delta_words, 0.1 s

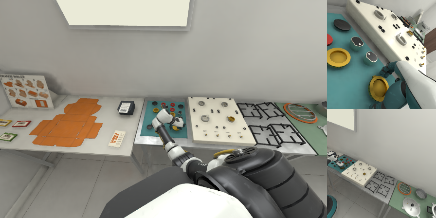R 101 736 456, 0 100 0, 97 0 25, 76, tips 15 2 124, 24 92 125, 6 92 125, -10 40 66, -21 39 59. Base. Head -26 49. Camera 760, 0 75 66, 100 0 0

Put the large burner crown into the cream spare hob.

R right 1 down 1 close 2t500503500i500497500m500498500r500499500l500500500 B500500500
